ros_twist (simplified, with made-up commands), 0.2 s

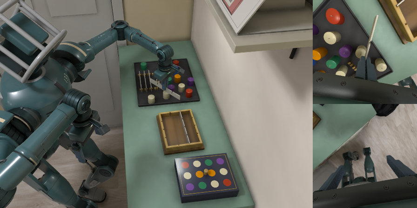R 319 -150 1093, 0 0 -100, 0 -100 0, 110. L 418 399 906, 0 1 -100, -42 -91 -1, 2. Base. Camera 712 -618 1865, -22 66 -71, 95 30 -1

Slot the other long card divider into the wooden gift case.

right_twist: {linear: {x: 0.000, y: 0.000, z: 0.000}, angular: {x: 0.00, y: 0.00, z: 0.00}}
right_gripper: {position: 0.110}
left_twist: {linear: {x: 0.128, y: -0.244, z: -0.001}, angular: {x: 0.00, y: 0.01, z: -0.78}}
left_gripper: {position: 0.000}
cmd_vel: {linear: {x: 0.000, y: 0.000}, angular: {z: 0.00}}
